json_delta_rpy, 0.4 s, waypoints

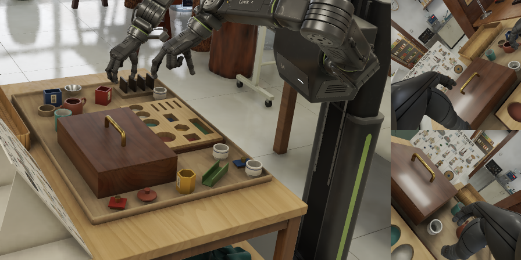R 590 -151 947, -1 0 -100, 94 34 -1, 48, tips 13 10 105, 20 70 105, 5 71 105, -9 34 55, -18 33 50. L 524 95 1059, 0 0 -100, -100 0 0, 81, tips 13 11 103, 20 -89 104, 5 -90 105, -8 -34 56, -18 -33 50. Base. Camera 978 1397 1614, -33 -82 -46, -94 33 9

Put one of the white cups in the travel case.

{"right": {"position": {"x": 37.4, "y": 29.4, "z": -74.3}, "rotation": {"roll": 0.1, "pitch": -0.6, "yaw": 0.1}, "grip": 0.65, "thumb": {"thumb_x": 0.1, "thumb_y": -3.1, "thumb_z": -0.1}, "index": {"index_x": 0.0, "index_y": 1.8, "index_z": 0.0}, "middle": {"middle_x": 0.0, "middle_y": 0.9, "middle_z": 0.0}, "ring": {"ring_x": -0.1, "ring_y": 0.4, "ring_z": 0.5}, "little": {"little_x": 0.1, "little_y": 0.0, "little_z": 0.5}}, "left": {"position": {"x": -0.1, "y": 0.3, "z": 0.1}, "thumb": {"thumb_x": 0.0, "thumb_y": -0.3, "thumb_z": 0.1}, "index": {"index_x": 0.1, "index_y": -0.1, "index_z": 0.0}, "middle": {"middle_x": -0.4, "middle_y": 0.0, "middle_z": 0.0}, "ring": {"ring_x": -0.1, "ring_y": 0.0, "ring_z": -0.3}, "little": {"little_x": -0.1, "little_y": 0.5, "little_z": 0.1}}}
